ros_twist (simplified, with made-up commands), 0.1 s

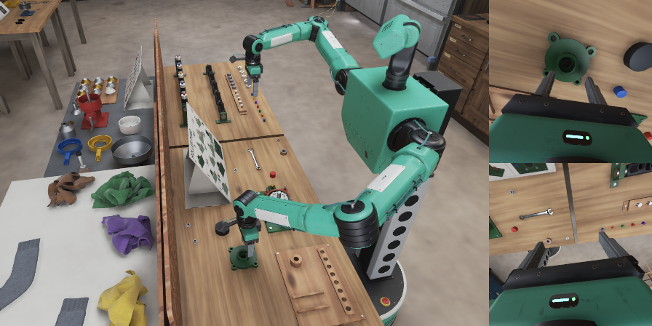R 437 -503 294, 0 0 -100, 0 -100 0, 110. L 621 209 51, -1 0 -100, 7 -100 0, 62. Base. Camera 818 1016 1083, -17 -76 -62, -98 22 1

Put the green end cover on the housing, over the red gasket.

right_twist: {linear: {x: 0.000, y: 0.000, z: 0.000}, angular: {x: 0.00, y: 0.00, z: 0.00}}
right_gripper: {position: 0.110}
left_twist: {linear: {x: 0.020, y: 0.013, z: -0.005}, angular: {x: 0.00, y: 0.00, z: 0.00}}
left_gripper: {position: 0.062}
cmd_vel: {linear: {x: 0.000, y: 0.000}, angular: {z: 0.00}}
